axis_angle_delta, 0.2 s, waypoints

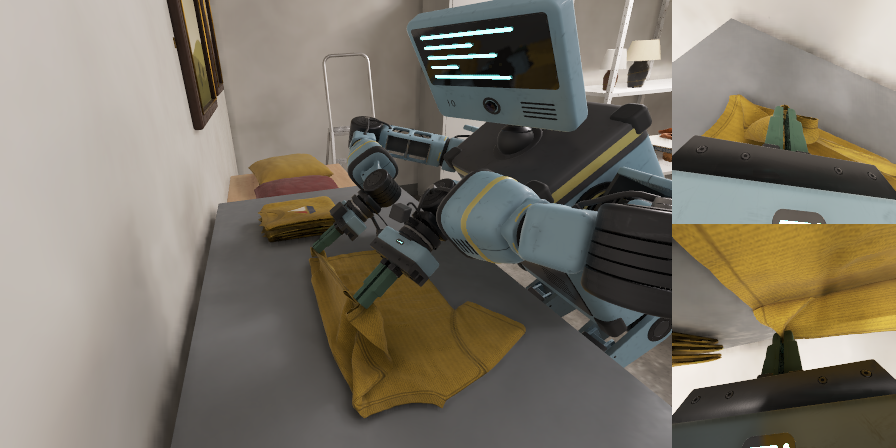R 578 -113 61, 79 1 -61, -1 100 1, 3. L 548 202 117, 77 22 -60, 27 -96 -1, 5. Base. Camera 675 707 483, -16 -90 -41, -98 20 -6

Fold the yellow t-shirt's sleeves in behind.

right position: -0.2 0.0 -0.4; rotation: 0.26 -0.97 0.03 0.4; gripper: 0.0
left position: -0.4 0.0 -1.1; rotation: 0.19 -0.43 0.88 1.4; gripper: 0.6
